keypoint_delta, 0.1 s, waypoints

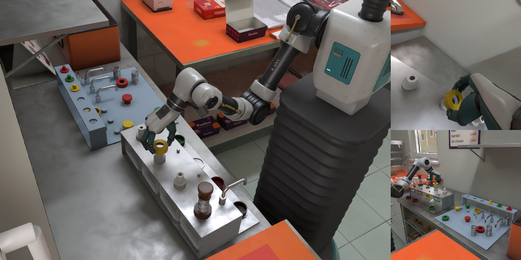R -50 856 876, 0 100 0, -86 0 -51, 42, tips 15 19 124, 24 75 125, 6 77 125, -10 42 56, -22 42 51. Base. Camera 1834, 5 67 74, 100 -7 0

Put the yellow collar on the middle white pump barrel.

R499520500488501492513501507t501520495i499489498m500490498r500500500l500500500 B500500500
